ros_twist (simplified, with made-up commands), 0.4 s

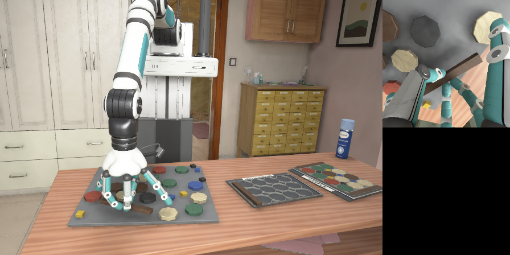R 694 -124 40, 0 0 -100, 91 -42 0, 16, tips 0 -16 146, 103 -33 137, 9 13 147, -9 13 146, -104 -34 137. Base. Camera 1347 -52 412, -96 13 -26, 13 99 4

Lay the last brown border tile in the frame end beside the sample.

twist: {linear: {x: -0.048, y: 0.192, z: 0.042}, angular: {x: 0.00, y: -0.01, z: -0.32}}
gripper: {position: 0.001}
thumb: {thumb_x: 0.000, thumb_y: 0.000, thumb_z: 0.000}
index: {index_x: -0.012, index_y: 0.005, index_z: 0.007}
middle: {middle_x: 0.000, middle_y: 0.000, middle_z: 0.000}
ring: {ring_x: 0.000, ring_y: 0.000, ring_z: 0.000}
little: {little_x: 0.004, little_y: 0.000, little_z: 0.002}
cmd_vel: {linear: {x: 0.000, y: 0.000}, angular: {z: 0.000}}
